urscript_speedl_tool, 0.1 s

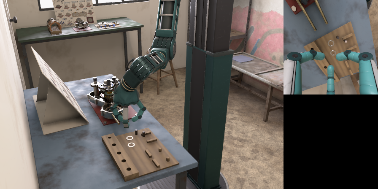R -69 564 937, 0 100 0, 84 0 -55, 34, tips 0 -26 138, 21 12 137, -22 12 136. Base. Camera 1451, -1 43 90, 100 3 0

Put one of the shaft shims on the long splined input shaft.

speedl(in_tool([-0.029, 0.043, 0.096, 0.02, -0.08, 0.07]), a=5)
rq_move(192)
set_thumb([0.000, 0.014, -0.011])
set_index([0.000, 0.000, 0.000])
set_middle([0.000, 0.000, 0.000])
set_base([0.000, 0.000, 0.00])
